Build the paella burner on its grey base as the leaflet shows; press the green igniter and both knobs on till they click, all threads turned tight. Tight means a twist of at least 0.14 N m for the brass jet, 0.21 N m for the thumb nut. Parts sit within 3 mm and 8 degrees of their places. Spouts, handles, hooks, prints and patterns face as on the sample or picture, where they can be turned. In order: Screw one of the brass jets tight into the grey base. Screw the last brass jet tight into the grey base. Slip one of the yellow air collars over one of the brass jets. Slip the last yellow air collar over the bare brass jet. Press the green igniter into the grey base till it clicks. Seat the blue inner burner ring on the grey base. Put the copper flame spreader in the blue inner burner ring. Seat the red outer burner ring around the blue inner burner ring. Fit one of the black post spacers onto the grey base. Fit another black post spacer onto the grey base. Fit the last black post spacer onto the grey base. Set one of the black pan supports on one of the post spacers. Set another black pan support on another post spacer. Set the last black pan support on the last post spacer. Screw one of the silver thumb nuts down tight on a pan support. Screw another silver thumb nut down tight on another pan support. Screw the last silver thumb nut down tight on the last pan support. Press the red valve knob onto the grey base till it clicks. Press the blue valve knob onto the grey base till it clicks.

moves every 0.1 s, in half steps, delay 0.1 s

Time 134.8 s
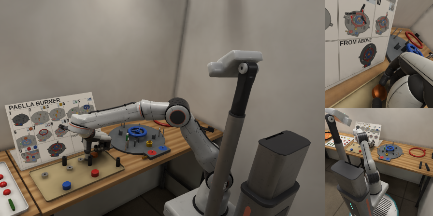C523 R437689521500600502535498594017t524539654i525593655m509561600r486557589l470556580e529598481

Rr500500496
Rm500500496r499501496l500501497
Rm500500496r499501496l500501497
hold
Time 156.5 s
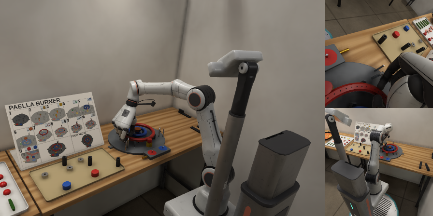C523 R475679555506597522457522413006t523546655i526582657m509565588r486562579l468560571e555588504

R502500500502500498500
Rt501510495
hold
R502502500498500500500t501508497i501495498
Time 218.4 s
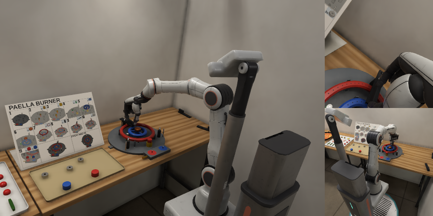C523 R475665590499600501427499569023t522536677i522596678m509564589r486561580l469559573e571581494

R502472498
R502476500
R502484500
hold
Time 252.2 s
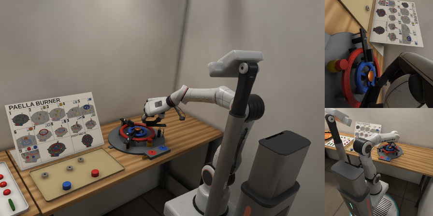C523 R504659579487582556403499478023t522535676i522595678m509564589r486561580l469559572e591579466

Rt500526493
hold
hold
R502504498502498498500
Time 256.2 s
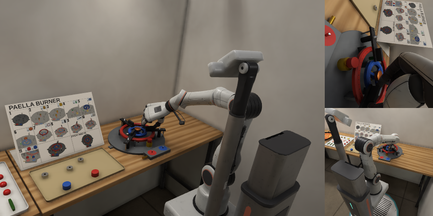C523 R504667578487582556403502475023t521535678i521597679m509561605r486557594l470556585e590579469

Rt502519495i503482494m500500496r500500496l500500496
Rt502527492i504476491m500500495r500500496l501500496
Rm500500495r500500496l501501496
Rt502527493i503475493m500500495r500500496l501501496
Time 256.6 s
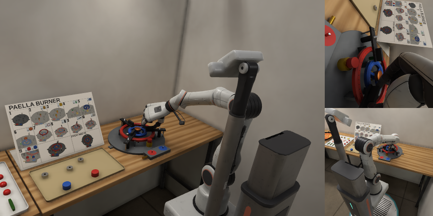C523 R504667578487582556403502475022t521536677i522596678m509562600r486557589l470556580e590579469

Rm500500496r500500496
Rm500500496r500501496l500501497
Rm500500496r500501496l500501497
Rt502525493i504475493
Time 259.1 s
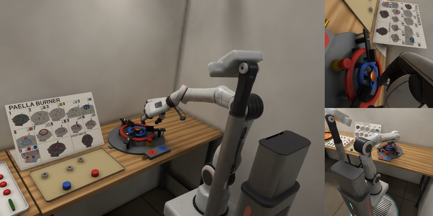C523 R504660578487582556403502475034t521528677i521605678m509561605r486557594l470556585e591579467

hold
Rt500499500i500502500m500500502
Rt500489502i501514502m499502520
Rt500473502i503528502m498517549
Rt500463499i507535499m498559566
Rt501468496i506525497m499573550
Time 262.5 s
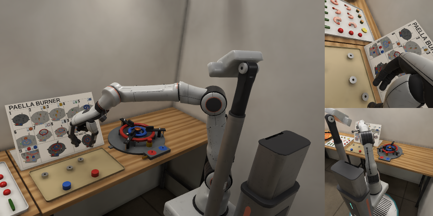C523 R425658498502600507400501510041t521536677i534598678m509598678r486557594l470556585e560582481

R449536448488506505500
R467552465492504505500
R484558483496502504500
R496550496496502502500
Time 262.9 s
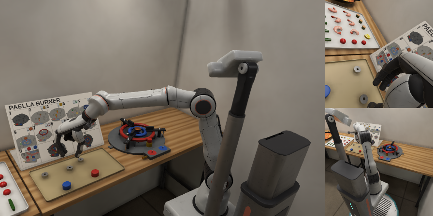C523 R417666489500600501401500513041t521536677i534598678m509598678r486557594l470556585e553584481

R500534500
R502514502
hold
hold
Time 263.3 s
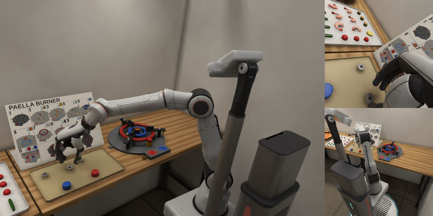C523 R416673489500600500401500514041t521536677i534598678m509598678r486557594l470556585e551585481

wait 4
R504498502
hold
hold
R502496500
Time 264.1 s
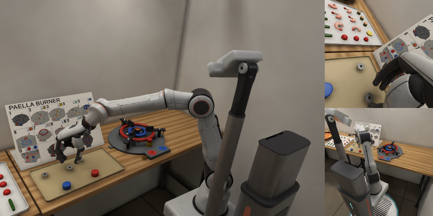C523 R417673489500600500401500514041t521536677i534598678m509598678r486557594l470556585e551585481

hold
R502502500
R502514500
R502528500
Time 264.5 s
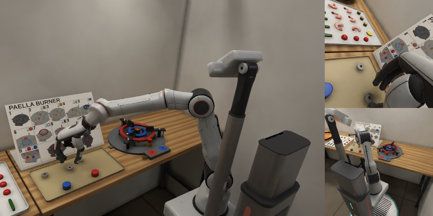C523 R417674489500600500401500514041t521536677i534598678m509598678r486557594l470556585e551585481

R502540500
R502540500t500506500i500494500m500495500
R502530500t500512500i500489500m500489500
R502516500t500512500i500488500m500488500
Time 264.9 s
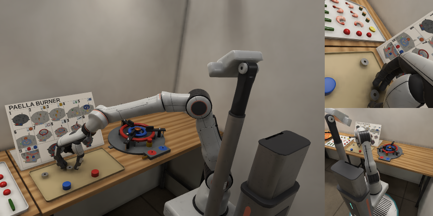C523 R416682489500600500401500514031t521541677i534592678m509593678r486557594l470556585e548586481

Rt500507500m500493500
Rt500505498i499497499m500498499r500500499l500500499
Rt501512496i499495498m500497498r500500496l500500496
Rt502519494i498492497m499493497l501500496
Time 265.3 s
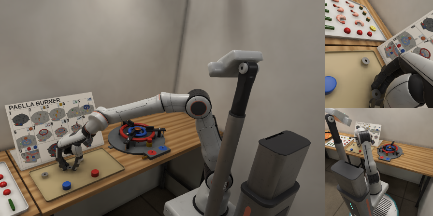C523 R416683489500600500401500514020t521546677i534587678m509587678r486557593l470556584e548586481

Ri499491497m499493497r500500496l501501496
Rt502518495i498490497m499492497r500500496l501501496
Rr500501496
Rm500493497r500501496l500501497
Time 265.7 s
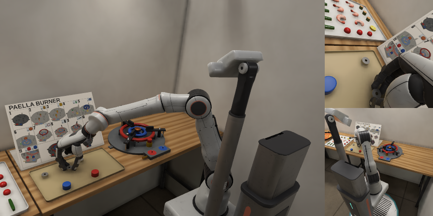C523 R416683489500600500401500514017t521548676i534586678m508586677r486557587l470557578e548586481

Rr500501496l500501497
hold
R502496502r500501496l500501497
R502486502
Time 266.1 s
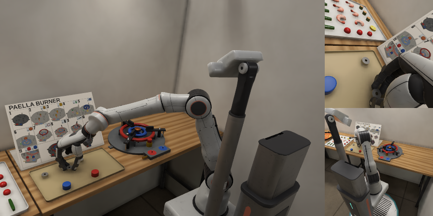C523 R416683489500600500401500514017t521548676i533586678m508586677r486558583l469558575e548586481

R502464502
R502438500r499502498l500501498
R504422504
R507420511500502500500
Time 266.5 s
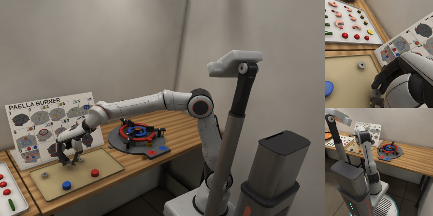C523 R417674489499600500401499514017t521548676i533586678m508586677r486559580l469559573e550585481

R515424533500506500500
R525440558500512500500
R535462579500518500500
R538484589500520500500
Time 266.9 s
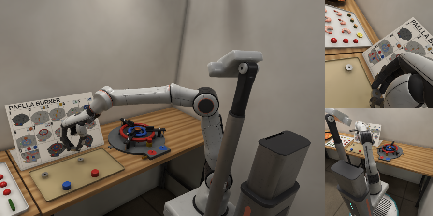C523 R421659501499600500403499522017t521548676i533586678m508586677r486560580l469559572e557583482

R541496595500520498500
R543500594502520498500
R543498596502520500500
R543500596502520500500
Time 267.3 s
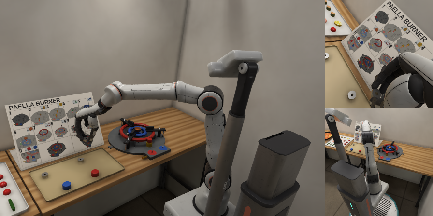C523 R429659519499600500406499535017t521548676i533586678m508586677r486560580l469559572e561582484

R543500596502520498500
R543498596502520498500
R541498597502522500500
R541498597502522500500
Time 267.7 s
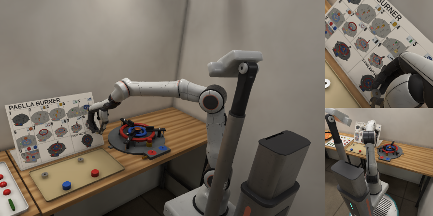C523 R439659542499600499414500551017t521548676i533586678m508586677r486560580l469559572e564581487

R543498596502520500500
R543498598502520500500
R543498596502522500500t501517495i498489497r500501499
R543498596502522498500
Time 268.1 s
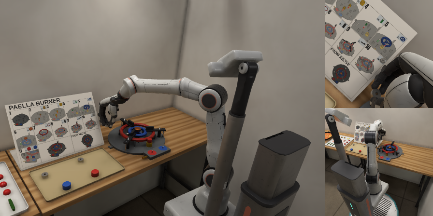C523 R448659563499600499423500563017t521548676i533586678m508586677r486560579l469559572e564582491

R543498598502520498500
R541500597502520500500
R541498597502520500500
R541498593502520500500
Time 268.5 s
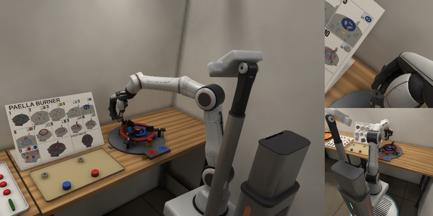C523 R457659584499600499433500574017t521548676i533586678m508586677r486561579l469559572e562583497

R538500583504518500500
R532506569504516500500
R520510546502510500500
R510516521502504500500
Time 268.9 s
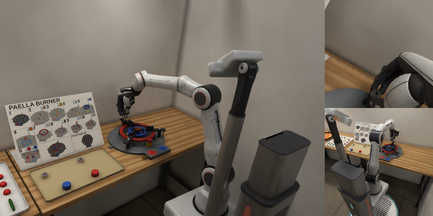C523 R463660599499600500442500581017t521548676i533586678m508586677r486561579l469559572e561585502

R505516506502502500500
hold
hold
hold
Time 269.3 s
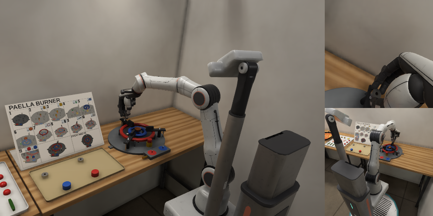C523 R464663600499600500443500582017t521548676i533586678m508586677r486561579l469559572e560586503

hold
hold
R502498498
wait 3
R502500500500500502500
R504504500498500504500
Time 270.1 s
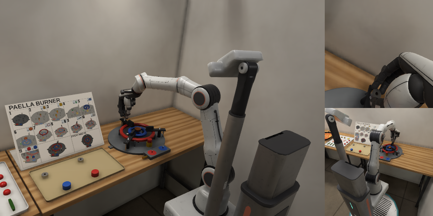C523 R464663600499600500443499582017t521548676i533586678m508586677r486561579l469559572e560585503

R506506497496500504500
R504508498498500504500
R502510498
R502510500i498489496m500494498
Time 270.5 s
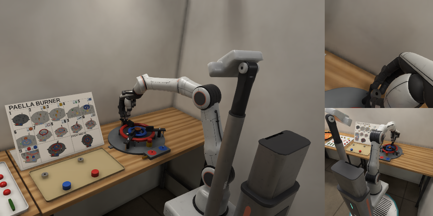C523 R464665600496600499443499582017t521548676i533586678m508586677r486561579l469559572e561585503

R502508500
R502508498500504500500
R502504498500518500500
R502502498500534500500
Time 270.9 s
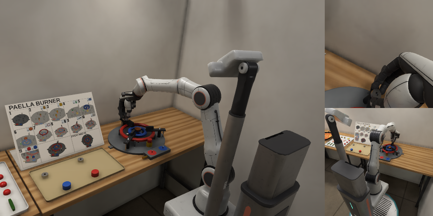C523 R464667600496600499445499583016t520548676i533585678m508585677r486561579l469559572e561585503

R502502500500544500500
R502502500500542500500
R502502500500526500500
hold
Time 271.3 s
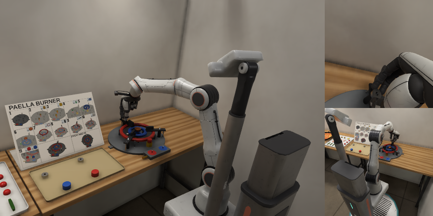C523 R464667600495600500472499596016t519548676i533585678m508586677r486561579l469559572e558586502

hold
R502502500500502498500t503514496i499492497m500496498
Rt501505499i500497499m500498499
R502500500500502500500t500499500i500501500m500501500
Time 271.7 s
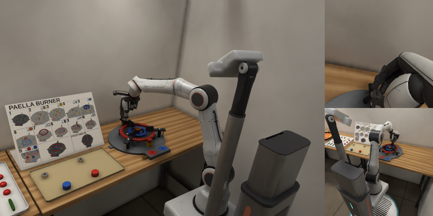C523 R464667600496600500473499596017t519547676i534585678m508586677r486561579l469559572e557586502

R502500502t500499500i499502500m500501500
R493498513500500496500t500498500i499502500m500502500
R484494524501498492500t500498500i500503500m500503500
R478494524t501500499i500505500m500503500
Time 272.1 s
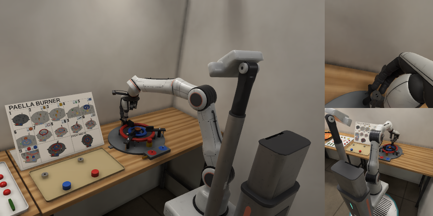C523 R463667601498600500473500596026t518540677i533587677m508587677r486561579l469559572e556587503

R478496518i500503500
R482498520t504512497i500501500
R488498527t503517497
R499496534t500519496
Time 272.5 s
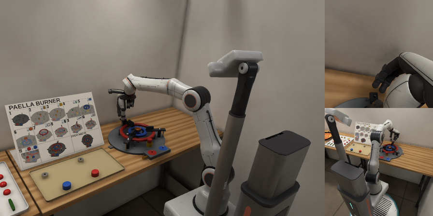C523 R458666606500600500473500596035t525534677i533591678m508590677r486561579l469559572e550591508

R511496535t496518496
R526496526t493511497
R536498515t493503499r501500501l500500501
R532496497t499494502r501499502l499499502
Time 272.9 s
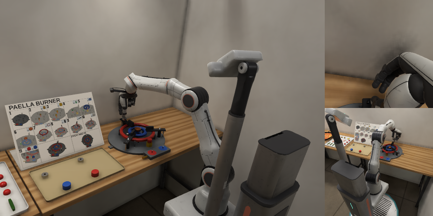C523 R461666611500600500473500596018t520551674i533590678m508590677r486561579l469559572e550592510

R527498483t501491503i500501501m500501501r500497508l500497508
R518498476r499498505l501498505
R507500471t502491502i500501500r500496506l502498507
R497500470t503489502r500498504l502498504
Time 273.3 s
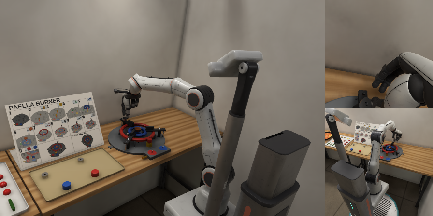C523 R466666608499600501472499596021t518549675i533592678m508591678r486558586l469557578e554589507

R487500473t505488503
R478502478t508488503r500501502l500500502
R472504484t511492502r500501502l500501501
R474506496t512499501
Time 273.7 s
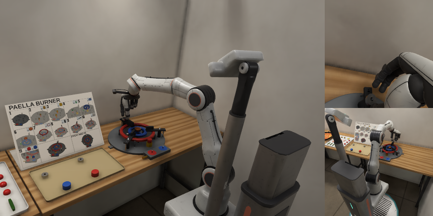C523 R464666604499600501472499596037t516533677i533592678m508591678r486556590l470555582e555588505

R477502508t508505500r499501502
R482498518t504508499
R488498523t501509499
R499496528t498510499
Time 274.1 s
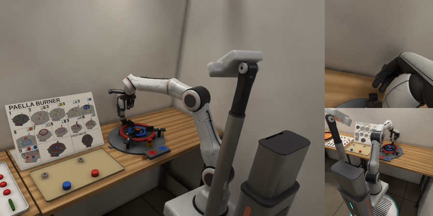C523 R458667606500600500472500596037t528533678i533592678m508591678r486557592l469556583e551590507

R509496529t496510498
R522496524t494508498
R534500515t492504499
R536498499t490500500
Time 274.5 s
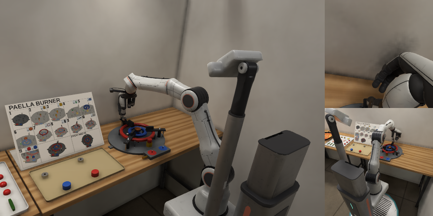C523 R460667611500600500473499596024t527546676i533592678m508591678r486557592l469556583e550592510

R531498483t492497500
R520500474t494494501
R509500471t496490502
R497500472t500489502
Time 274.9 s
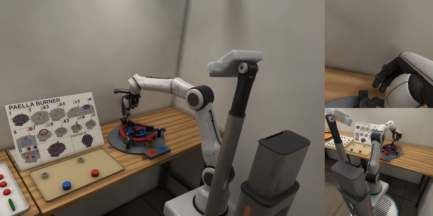C523 R466666608499600501472499596020t517550674i533592678m508591678r486557592l469556583e554589507

R490500475t502488503
R482502480t506489503
R474504484t509492502
R474504496t512498501
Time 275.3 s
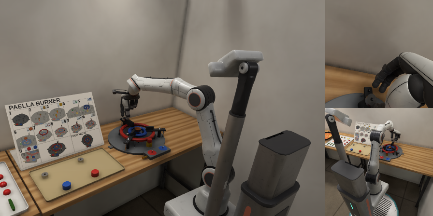C523 R464666604500600501472499596035t512535677i533592678m508591678r486557592l469556583e555588505

R474500506t512504500
R481498516t508509499
R488498523t504512499
R499498528t501513498
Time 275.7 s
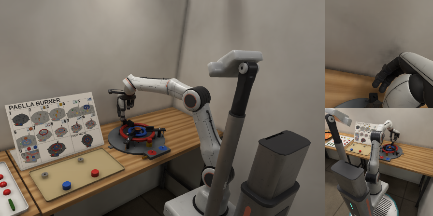C523 R458667606500600500472500596037t527533678i533592678m508591678r486557592l469556583e550591508

R509498531t498512498
R524496524t495509498
R534498515t493505499
R534498499t491501500
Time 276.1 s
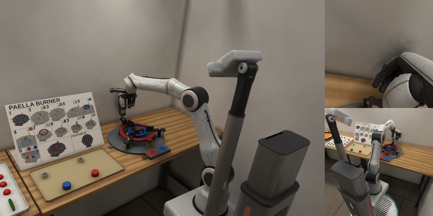C523 R461667611500600500473500596023t527547676i533592678m508591678r486557592l469556583e550592510

R531500483t493497500
R520498474t495494501
R507498471t497491502
R497500472t499489503
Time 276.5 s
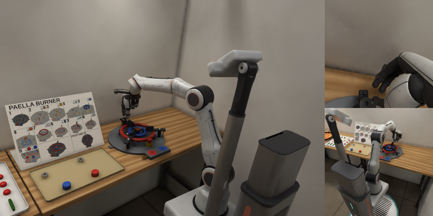C523 R466667608499600501472499596019t518551674i533592678m508591678r486557592l469556583e554589507

R489500473t502487503
R487502471t506487503
R489504471t510490502
R494502482t511496501
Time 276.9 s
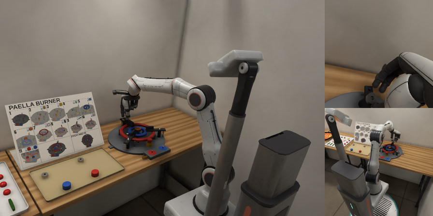C523 R464667602500600501472499596034t519536677i533592678m508591678r486557592l469556583e555587503

Rt505501500
Rt500505499m501501500r500500501l501500501
hold
R500498500t498504499r500500501
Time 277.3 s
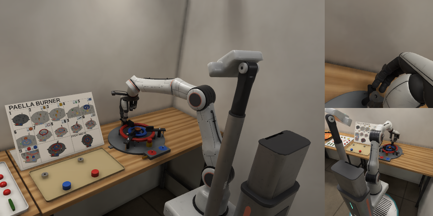C523 R464667601500600501472499596032t522539677i533592678m509592678r486557593l470556584e555587503

R494496505r500500501
R487496509t499503500
R481496512
R477498514500500500500t501508499
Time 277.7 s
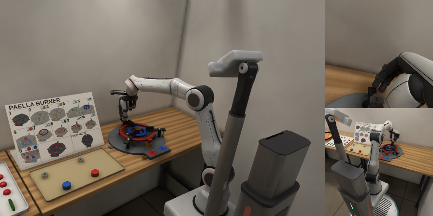C523 R462667602500600500472500596036t520535678i533592678m509592678r486557593l470556584e554588504

R480498522t502511498
R487500529t501513498
R499498536t499514497
R513498537t497511498
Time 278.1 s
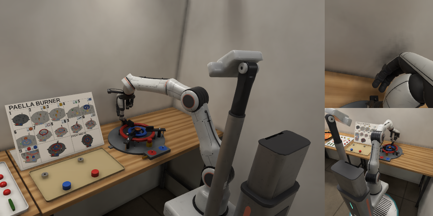C523 R457667607500600500473500596030t525541677i533592678m509592678r486557593l470556584e550591508

R529498529t496505499
R538498517t497499500
R536498497t499497500
R533498483t500494501l500500501
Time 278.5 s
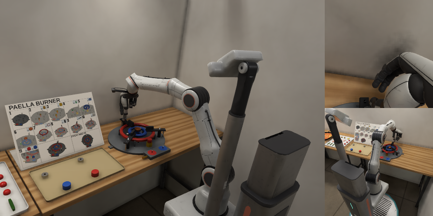C523 R463667612500600500472500596024t521547676i533592678m509592678r486557593l470556584e551592510

R520496472
R509498467t500494501
R495500466t501493502
R485500471t503492502
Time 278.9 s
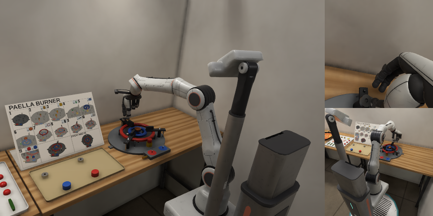C523 R467666607499600501472499596025t518546675i533592678m509592678r486557594l470556585e555588506

R476502478t506492502
R471502487t509495502
R470504497t511499501
R473502509t511505500
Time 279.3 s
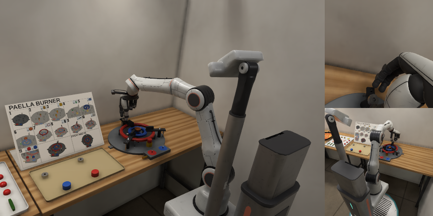C523 R461667603500600500472500596039t521532678i533592678m509592678r486557594l470556585e553589505

R478500518t506508499
R484498526t502510498
R497498532t499508498
R509498535t496506499
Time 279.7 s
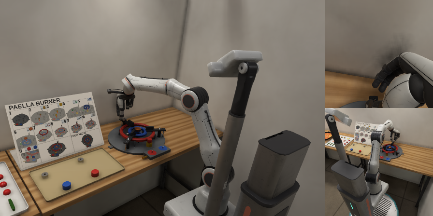C523 R458667608500600500472500596029t527541677i533592678m509592678r486557594l470556585e549592509

R529498529t495502500
R546498518t494500500
R549498491t496499500
R543498468
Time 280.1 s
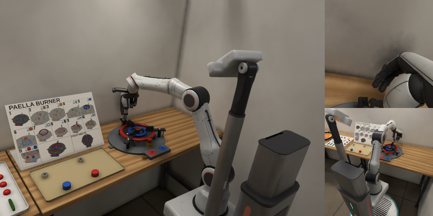C523 R464667612500600500472500596027t522543676i533592678m509592678r486557594l470556585e551592510

R521496450t499498500
R501498446500502500500t500498500
R490500461500512502500t500499500
R492500481501522506500
